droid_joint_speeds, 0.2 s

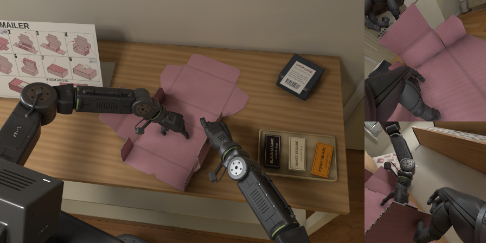R joints 67 63 -90 109 124 -5 -52, 527 -128 139, 35 45 -82, 50 65 57, 28, tips 13 12 90, 13 68 91, 5 37 63, -8 33 55, -18 32 50. L joints 77 22 -105 77 103 -34 -33, 531 -10 13, 0 0 -100, -22 98 0, 47, tips 12 2 104, 12 -80 105, 5 -36 62, -8 -33 56, -17 -33 50. Torso joints 769. Base. Camera 95 -316 1140, 39 24 -89, 42 -91 -6

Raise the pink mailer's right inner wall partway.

[0.93, -0.08, -1.00, 0.03, -0.06, 0.14, 0.38, 0.66, 0.000, 0.000, 0.000, 0.000, 0.000, 0.000, 0.000, 0.000, 0.000, 0.000, 0.000, 0.000, 0.000, 0.000, 0.000, 0.00, 0.00, 0.00, 0.00, 0.00, 0.00, 0.00, 0.41, -0.006, -0.002, -0.002, 0.000, 0.000, 0.000, 0.000, 0.000, 0.000, 0.000, 0.000, 0.000, 0.000, 0.000, 0.000, 0.000, 0.000, 0.000, 0.00]
